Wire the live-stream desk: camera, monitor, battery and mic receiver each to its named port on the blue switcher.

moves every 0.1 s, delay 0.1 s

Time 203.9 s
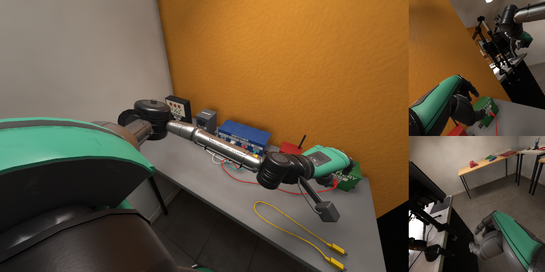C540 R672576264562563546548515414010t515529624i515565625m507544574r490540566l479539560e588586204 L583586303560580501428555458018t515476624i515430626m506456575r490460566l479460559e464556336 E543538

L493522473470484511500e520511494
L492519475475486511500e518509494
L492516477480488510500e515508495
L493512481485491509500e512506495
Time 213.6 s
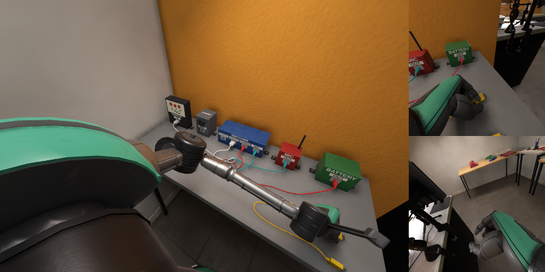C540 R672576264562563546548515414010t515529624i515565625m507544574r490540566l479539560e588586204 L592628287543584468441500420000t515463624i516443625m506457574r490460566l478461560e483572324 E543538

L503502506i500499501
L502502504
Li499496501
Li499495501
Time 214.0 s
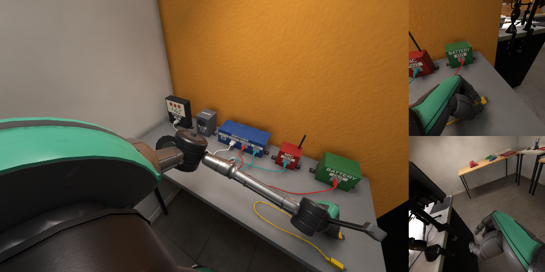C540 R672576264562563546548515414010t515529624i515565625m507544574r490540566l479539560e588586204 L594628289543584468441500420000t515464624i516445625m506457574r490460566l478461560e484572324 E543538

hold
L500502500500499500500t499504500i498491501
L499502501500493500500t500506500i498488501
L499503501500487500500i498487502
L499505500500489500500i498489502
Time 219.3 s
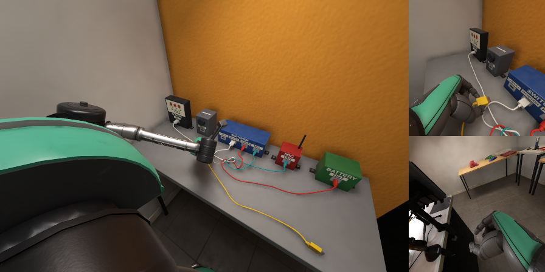C540 R672576264562563546548515414010t515529624i515565625m507544574r490540566l479539560e588586204 L497615370540582541575497434007t516468624i516437625m507454562r490457556l478458550e418547327 E543538

L461505531500491500500
L462506531500492500500
L464506532500493500500
L471505532500495500500
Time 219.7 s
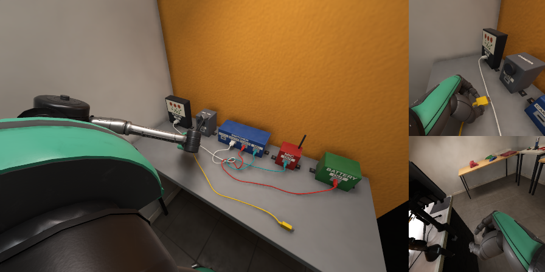C540 R672576264562563546548515414010t515529624i515565625m507544574r490540566l479539560e588586204 L483617382536582545581496442007t516468624i516437625m507454562r490457556l478458550e414543325 E543538

L482505530500496500500t501486496i502514496m500500501
L498504528500497500500t501483494i503517494
L511502525t501480493i503519493
L512500515t502478491i504522491
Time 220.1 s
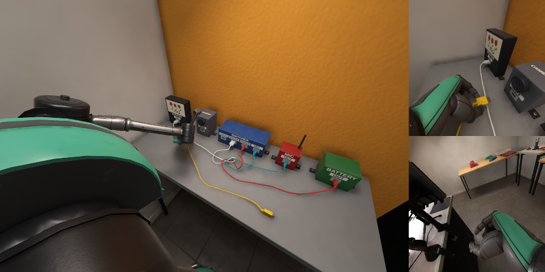C540 R672576264562563546548515414010t515529624i515565625m507544574r490540566l479539560e588586204 L479619396534582547584496446007t515468624i516437625m507455563r490457556l478458550e416545326 E543538

L505500505t501486495i502515495
Lt501489496i501512496m500500499
Lt501490497i500511496
hold
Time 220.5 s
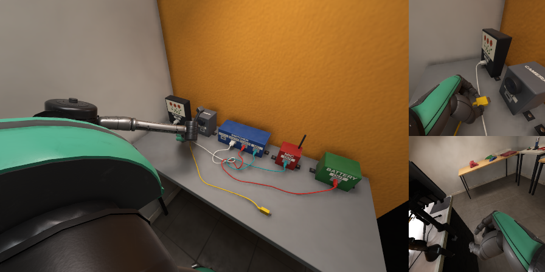C540 R672576264562563546548515414010t515529624i515565625m507544574r490540566l479539560e588586204 L480619398533582547584496447007t515468623i515437625m507454562r490457556l478458550e417546326 E543538

hold
L508501510
L515503520501499500500e518511509
L517504523
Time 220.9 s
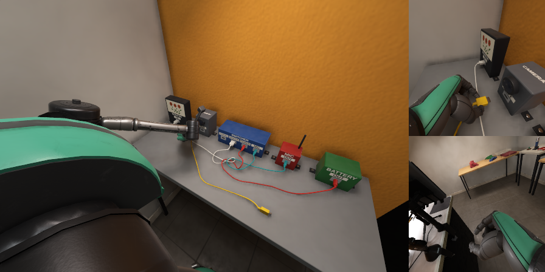C540 R672576264562563546548515414010t515529624i515565625m507544574r490540566l479539560e588586204 L483620402533582547585496447007t515469624i515438625m507455562r490457556l478458550e420548328 E543538

L514503519t502485496i502513496m500500501
L510503514500500501500t502482495i502516495
L508501511t502485496i502514496
L504500506t501489497i502511497
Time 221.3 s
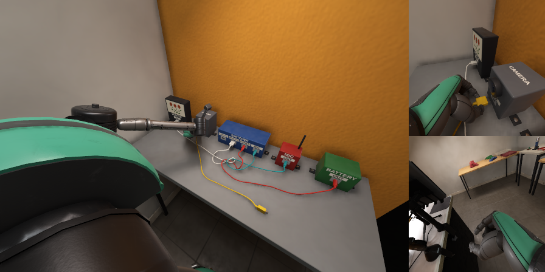C540 R672577264562563546548515414010t515529624i515565625m507544574r490540566l479539560e588586204 L488622408532582547585497447007t516467624i515437625m507455563r490457556l478458550e427553330 E543538

L501500502i502512497
hold
hold
L501500500
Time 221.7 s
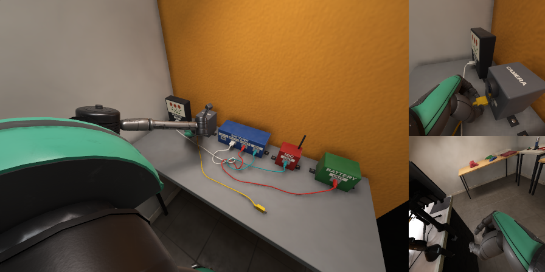C540 R672576264562563546548515414010t515529624i515565625m507544574r490540566l479539560e588586204 L489622409532582548585497447007t516467624i515436626m507455563r490457556l478458550e427553331 E543538

L501501501500501501500
L501501501
hold
L500501501
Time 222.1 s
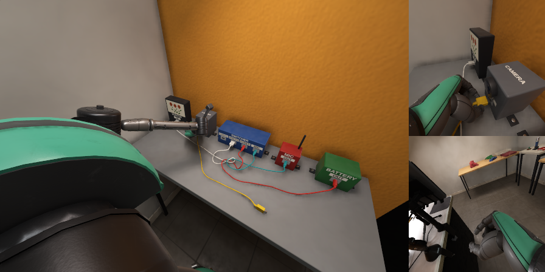C540 R672576264562563546548515414010t515529624i515565625m507544574r490540566l479539560e588586204 L489622409532582547584498446007t516467624i515437626m507455563r490457556l478458550e428553331 E543538

L500502502
L500503503
L500503503
hold
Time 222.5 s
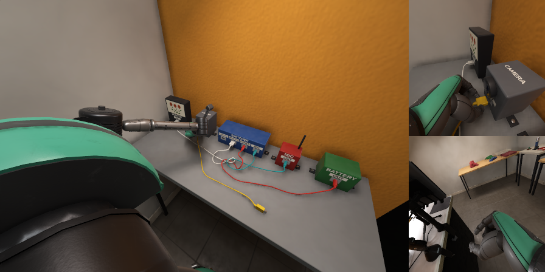C540 R672576264562563546548515414010t515529624i515565625m507544574r490540566l479539560e588586204 L489624410532582547584498446007t515467624i515437626m507455563r490457556l478458550e429554331 E543538

hold
L501499501
hold
L501499501
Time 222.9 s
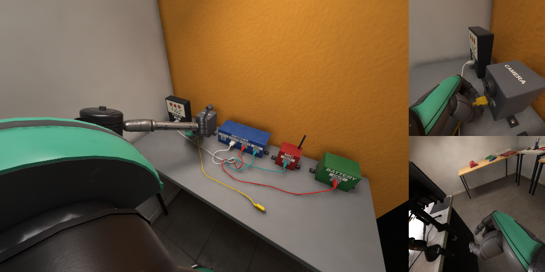C540 R672576264562563546548515414010t515529624i515565625m507544574r490540566l479539560e588586204 L489623411532582547584498446007t515467624i515437626m507455563r490457556l478458550e429554331 E543538

Lt502488496i502514495
Lt503485495i503517494
Lt503482494i503519493
Lt502485495i502515495
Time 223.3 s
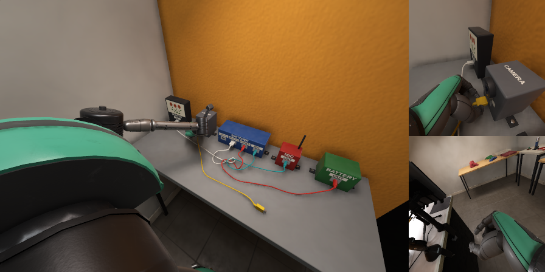C540 R672576264562563546548515414010t515529624i515565625m507544574r490540566l479539560e588586204 L489623411532582547584498446007t515468624i516437625m507455563r490457556l478458550e429554331 E543538

Lt503479492i503521492l501500501
L501500501t503481493i503519493l501500500
L502500502500499500500t503478491i504523491
L503499502t504474489i505527488
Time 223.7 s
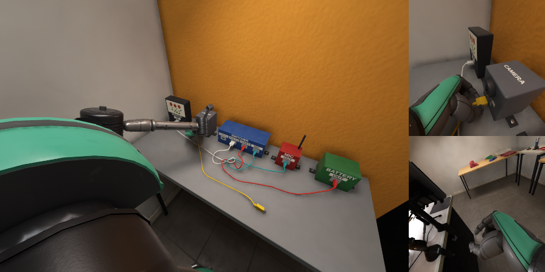C539 R672576264562563546548515414010t515529624i515565625m507544574r490540566l479539560e588586204 L490623411532582547585498447006t515467623i515437625m507455563r490457556l478458551e429554331 E543538

L503499503500499500500t505470487i506531486
Lt506467484i507534483
L503500502t507463480i508538479
Lt507462479i508539478
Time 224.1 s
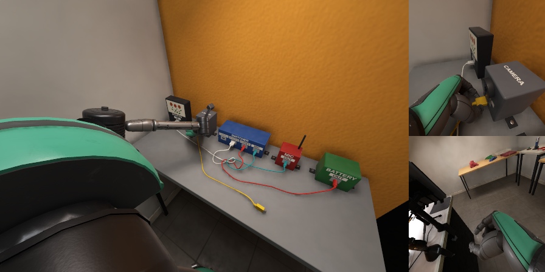C539 R672576265562563546548515414010t515529624i515565625m507544574r490540566l479539560e588586204 L490623411531582548585498448005t515466623i515437625m507455563r490457556l478458551e430555332 E543538

L502500502
Lt507463480
hold
L503500503500499499500
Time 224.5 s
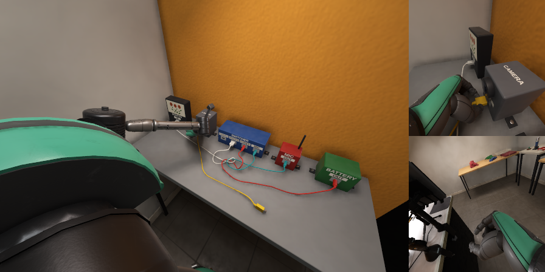C539 R672576265562563546548515414010t515529624i515565625m507544574r490540566l479539560e588586204 L490623411531582548585498448005t514465623i515437625m507455563r490457556l478458551e430555332 E543538

L504500504
L504500504500499500500
L504500504
L504500504
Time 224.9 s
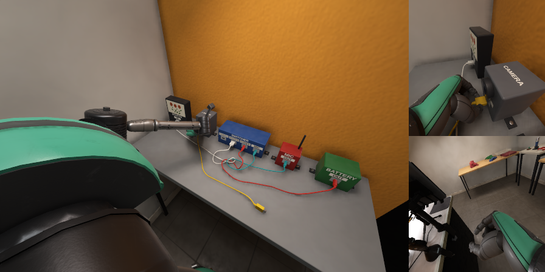C539 R672576265562563546548515414010t515529624i515565625m507544574r490540566l479539560e588586204 L490623412530582548586498449005t514465623i515436625m507455563r490457556l478458551e431555332 E543538

hold
hold
L505500504501499499500
L506500505
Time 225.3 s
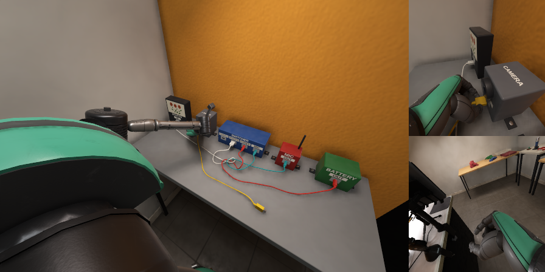C539 R672576265562563546548515414010t515529624i515565625m507544574r490540566l479539560e588586204 L490623412530582548586498450005t513465623i515436625m507455563r490457556l478458551e432555332 E543538

L506500505500499500500
L507500505t511464481i509541477
hold
L506500505
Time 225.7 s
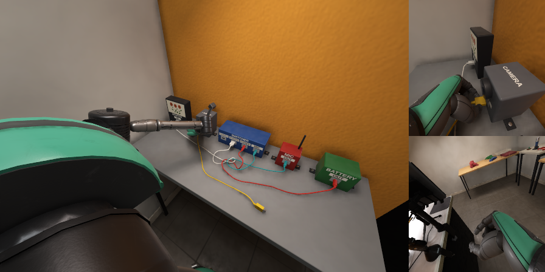C539 R672576265562563546548515414010t515529624i515565625m507544574r490540566l479539560e588586205 L491623412529583549587498451004t513465623i515436625m507455563r490457556l478458551e433556333 E543538

hold
hold
hold
L505500504501500499500
hold
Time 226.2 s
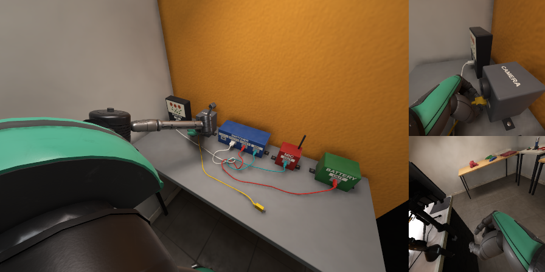C539 R672576265562563546548515414010t515529624i515565625m507544574r490540566l479539560e588586204 L491623413529582549587498451004t514465623i515436625m507455563r490457556l478458551e433556332 E543538

L505500505500500499500
hold
hold
L502499501t510467483i508538480
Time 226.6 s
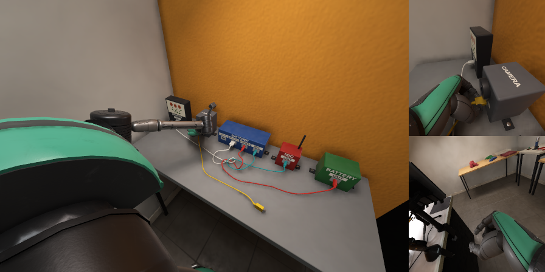C539 R672576265562563546548515414010t515529624i515565625m507544574r490540566l479539560e588586205 L492623413529582549588497452004t513465623i515436625m507455563r490457556l478458551e434557333 E543538

L499499498t510474488i506531486
Lt509480492i505525490
L500499499t508484494i504521492
Lt506486496i501519493
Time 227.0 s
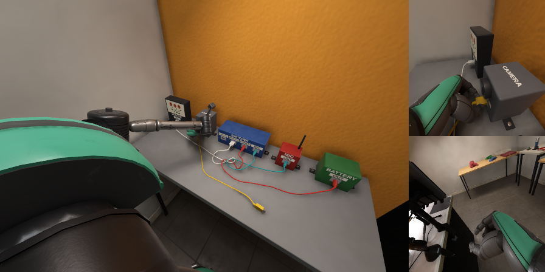C540 R672576264562563546548515414010t515529624i515565625m507544574r490540566l479539560e588586204 L490624411529582549588497452005t517466623i520436626m507455563r490457556l478458551e432556332 E543538

Lt504488496
Lt503491497i500513496
L501499499t502496499i501504499
L500498498t501500500i501499500
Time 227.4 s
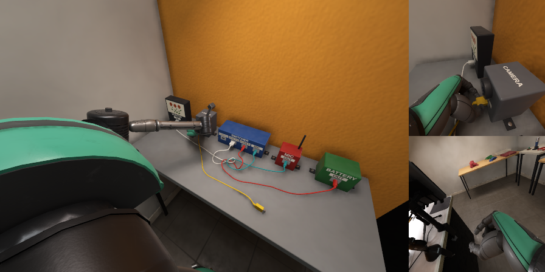C540 R672576264562563546548515414010t515529624i515565625m507544574r490540566l479539560e588586204 L491623412529582549587497452007t516467623i516436625m507455563r490457556l478458551e432556332 E543538

L498493496i501499500
L495486492t501500500i501500500
L490483484
L484484477t500503500i500501500m500501503r500501502l500501502
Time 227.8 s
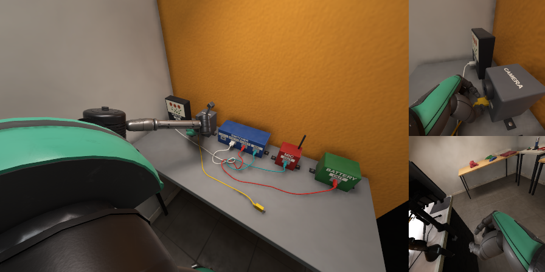C540 R672577264562563546548515414010t515529624i515565625m507544574r490540566l479539560e588586204 L489620409530582549587497452008t517467623i518434626m507455563r490457556l478458551e427553331 E543538

L481485472t499503501i499501500m500502507r500501504l500501503
L481486473t498503501i498501500m500502507r500503505l501502506
L488492483m500501507r500501506l500501504
L496497494r500500504l500500502
